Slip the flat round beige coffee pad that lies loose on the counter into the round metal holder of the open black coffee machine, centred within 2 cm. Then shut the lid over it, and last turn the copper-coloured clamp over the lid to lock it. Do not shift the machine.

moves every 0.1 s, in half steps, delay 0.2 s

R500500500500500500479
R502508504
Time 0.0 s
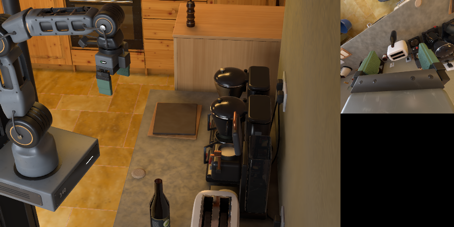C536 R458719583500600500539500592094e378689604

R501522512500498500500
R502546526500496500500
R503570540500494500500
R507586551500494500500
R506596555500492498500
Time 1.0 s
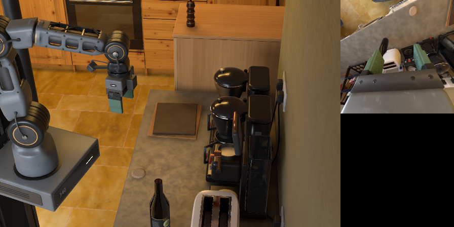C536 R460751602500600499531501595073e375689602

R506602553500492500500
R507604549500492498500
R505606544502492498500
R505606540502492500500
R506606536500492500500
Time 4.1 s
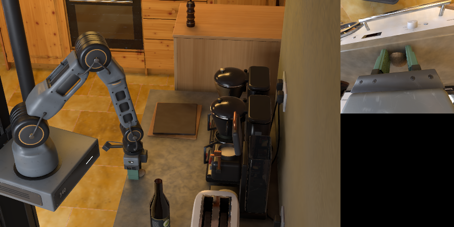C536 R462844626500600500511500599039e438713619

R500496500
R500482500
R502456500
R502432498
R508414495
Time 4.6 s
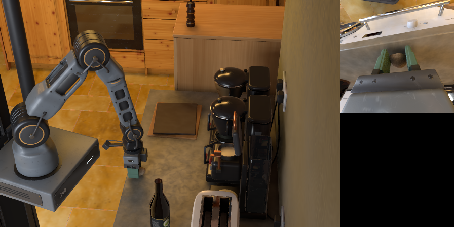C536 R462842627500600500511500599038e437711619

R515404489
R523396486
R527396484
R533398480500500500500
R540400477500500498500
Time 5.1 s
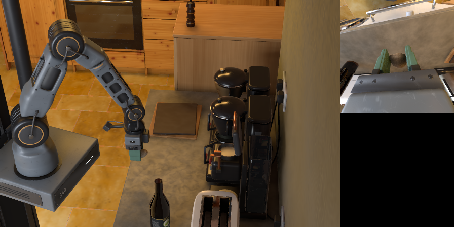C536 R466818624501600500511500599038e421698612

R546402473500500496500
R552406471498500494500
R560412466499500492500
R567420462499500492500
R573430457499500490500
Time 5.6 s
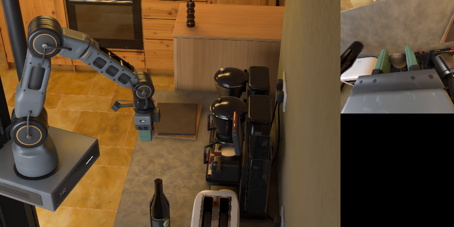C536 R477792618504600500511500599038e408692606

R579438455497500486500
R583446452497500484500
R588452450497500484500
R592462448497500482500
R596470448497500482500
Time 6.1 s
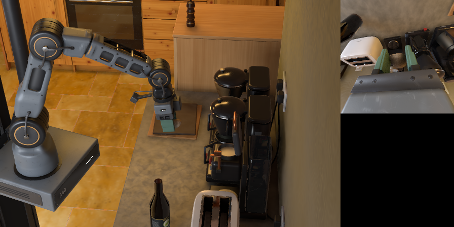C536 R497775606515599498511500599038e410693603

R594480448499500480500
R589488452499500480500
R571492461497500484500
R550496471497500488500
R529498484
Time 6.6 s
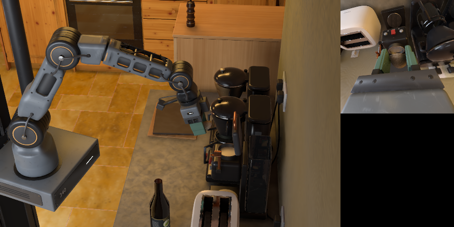C536 R521769593531595497511500599038e422698600

hold
hold
hold
hold
R502502500
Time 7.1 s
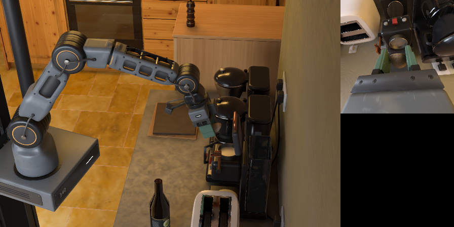C536 R526769590534594496511500599038e427701599

R508510499
R518524497
R530542496
R538552495
R534550494
R526540496
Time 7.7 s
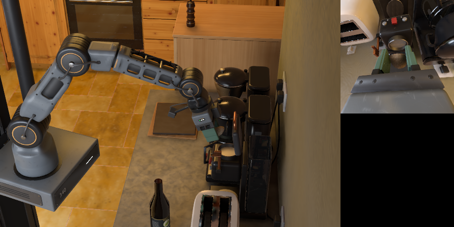C536 R530773589534594496511500599038e431704598

R518528497
R514520499500500498521
R508512501
R504504500
hold
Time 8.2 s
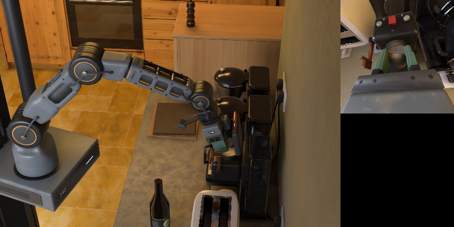C536 R537783589535594496511500599038e438710597

hold
hold
hold
hold
R494484500500500496500
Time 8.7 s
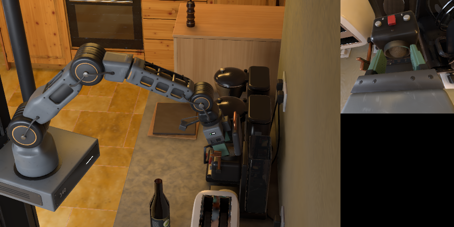C536 R537784589535594496511500599059e439710597

R488464501499500492463
R486434501499500492500
R492412501499500492500
R496394500500500494500
R500390498500500496500
R524396496500500496500
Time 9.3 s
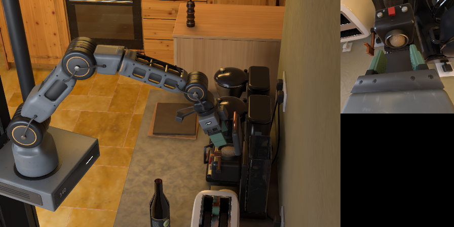C536 R535771589540591495511500599053e432705598

R553414494
R575452491500500498500
R583488490
R567524493
R544552495
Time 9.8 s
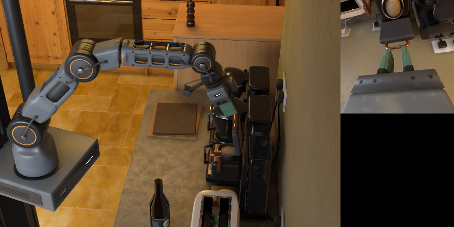C536 R544748588543590496511500599022e438710597

R514562499
R486558501
R462546505500502504500
R447536506501500512500
R449534507503500520500
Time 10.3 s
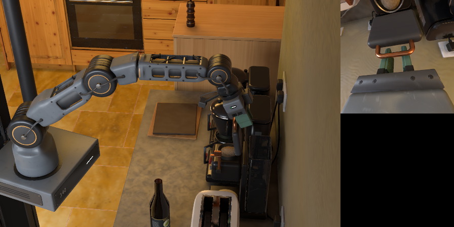C536 R552759587543590496511500599022e446718597

R458536503502500524500
R466542504502500526500
R472548504502500526500
R480548503502500524500
R488542501503500518500
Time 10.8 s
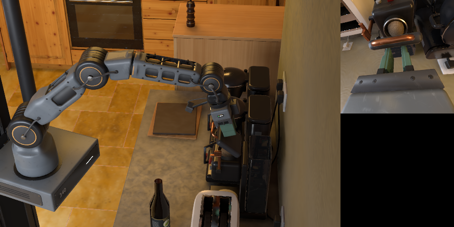C536 R541769588528596497511500599022e442714597

R494534500501500514500
R496530500501500512500
R500520500501500508500
hold
R500508500
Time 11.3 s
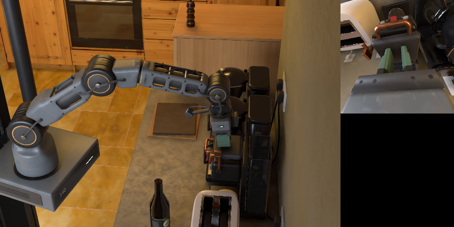C536 R537779588512599498511500599022e447720597

hold
hold
R498494494
R497470488
R490452467500500502500
R480450444500500504500
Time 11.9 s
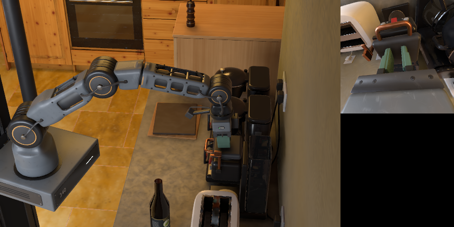C536 R537779588510600499511500599022e448721596

R476470436502500506500
R478488442502500506500
R487512461500500506500
R497530482
R502538496
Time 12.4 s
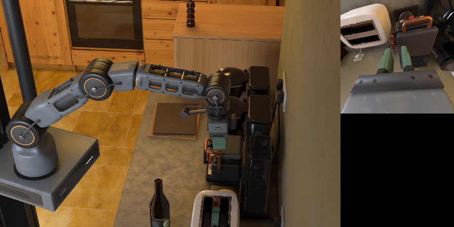C536 R532770574506600500511500599022e446719591

R502532502
R500518502
hold
hold
R500498500500500500488
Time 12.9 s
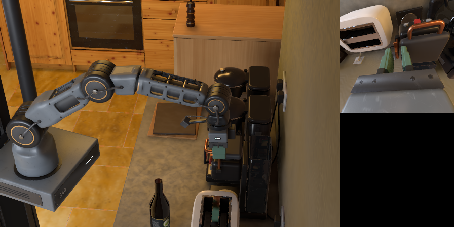C536 R532778573505600499511500599022e447720590

R500502500
R500504500500504500500
R500504500502528498500
R500500500504556498500
R498500500504582500500
R498500502506598500500
R500500502506606498500
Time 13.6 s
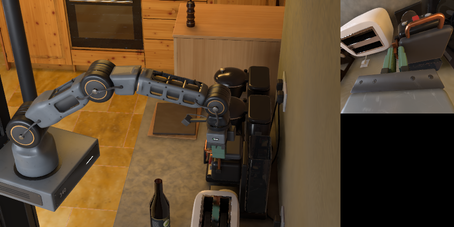C536 R532778573506600499531499595010e446720590

R500500500506608498497
R500500500506608498500
R500500500506604498500
R500500500504582500500
R498500500504554500500
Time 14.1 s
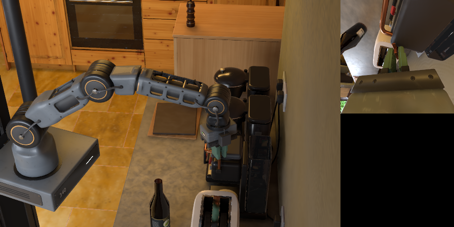C536 R532778574505600499595495532008e446720590

R500500500502526498500
hold
hold
R498500500500500500513
hold
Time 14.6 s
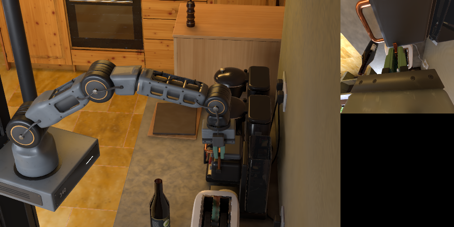C536 R532778574505600499599495490007e447720590

hold
hold
hold
hold
R500498500
R500488500
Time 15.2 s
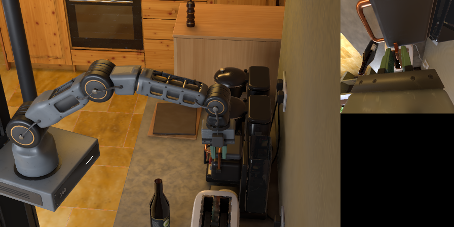C536 R532778574505600499599495489020e446720590

R498476500
R482464503
R463454508500500500540
R441452512500500500540
R427454515500500500540
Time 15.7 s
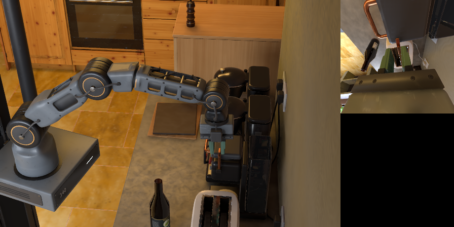C536 R530773574505600499599495490020e445718590

R427460515500500500540
R437466514500500500540
R453478511500500502540
R470486506502500502540
R486492503502500502533
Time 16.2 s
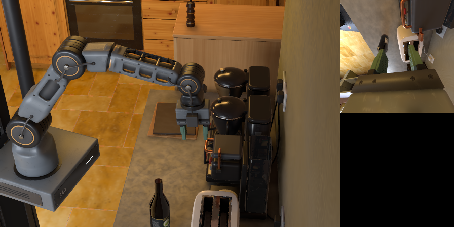C536 R513762578506600499599494490056e428703594

R496498500500500500500
R500500500
hold
hold
hold
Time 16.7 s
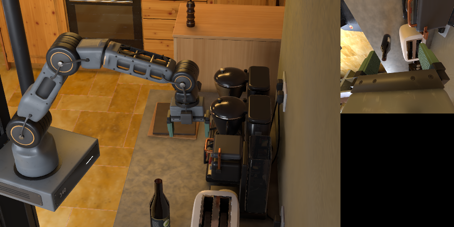C536 R510761578505600499599495490094e424700594

hold
hold
hold
hold
hold
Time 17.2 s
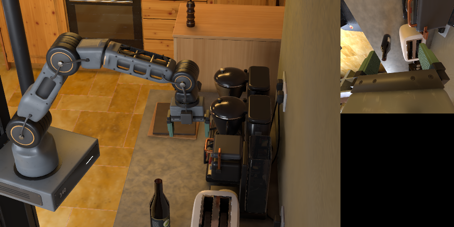C536 R510761578505600499599495490094e424700594

hold
hold
hold
hold
hold
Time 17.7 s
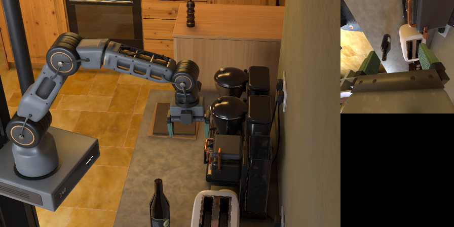C536 R510761578505600499599495490094e424700594

done
